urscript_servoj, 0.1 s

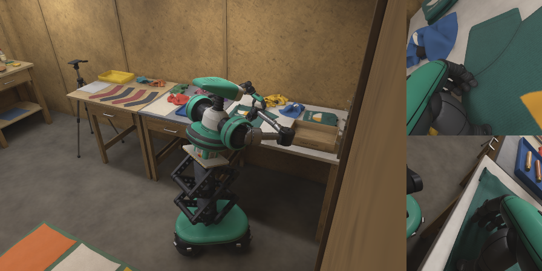R joints 92 29 -84 115 102 -63 -38, 340 75 16, -1 2 -100, -48 88 2, 61, tips 15 9 124, 21 85 125, 4 84 125, -12 85 122, -27 87 109. L joints 89 35 -56 43 95 -76 -61, 699 280 16, 1 -1 -100, -48 88 -1, 61, tips 14 -8 124, 21 -84 125, 4 -85 125, -13 -85 122, -28 -87 109. Torso joints 141. Base. Camera -853 -1352 1164, 44 72 -53, 83 -55 -5
servoj([1.6117, 0.5008, -1.4657, 2.0033, 1.7812, -1.1047, -0.6684]) # right
rq_move(93) # right
set_thumb([0.015, 0.009, 0.124]) # right
set_index([0.021, 0.085, 0.125]) # right
set_middle([0.004, 0.084, 0.125]) # right
set_ring([-0.012, 0.085, 0.122]) # right
set_little([-0.027, 0.087, 0.109]) # right
servoj([1.5454, 0.6106, -0.9722, 0.7496, 1.6635, -1.3310, -1.0700]) # left
rq_move(93) # left
set_thumb([0.014, -0.008, 0.124]) # left
set_index([0.021, -0.084, 0.125]) # left
set_middle([0.004, -0.085, 0.125]) # left
set_ring([-0.013, -0.085, 0.122]) # left
set_little([-0.028, -0.087, 0.109]) # left
set_torso([0.141])
set_base([0.000, 0.000, 0.0000])

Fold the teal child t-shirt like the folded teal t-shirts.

servoj([1.6030, 0.4972, -1.4669, 1.9970, 1.7818, -1.0981, -0.6751]) # right
rq_move(119) # right
set_thumb([0.015, 0.014, 0.124]) # right
set_index([0.021, 0.080, 0.125]) # right
set_middle([0.004, 0.079, 0.125]) # right
set_ring([-0.012, 0.080, 0.122]) # right
set_little([-0.027, 0.081, 0.109]) # right
servoj([1.5403, 0.6105, -0.9688, 0.7407, 1.6680, -1.3297, -1.0798]) # left
rq_move(119) # left
set_thumb([0.015, -0.013, 0.124]) # left
set_index([0.021, -0.079, 0.125]) # left
set_middle([0.004, -0.080, 0.125]) # left
set_ring([-0.013, -0.080, 0.122]) # left
set_little([-0.028, -0.081, 0.109]) # left
set_base([0.000, 0.000, -0.0001])
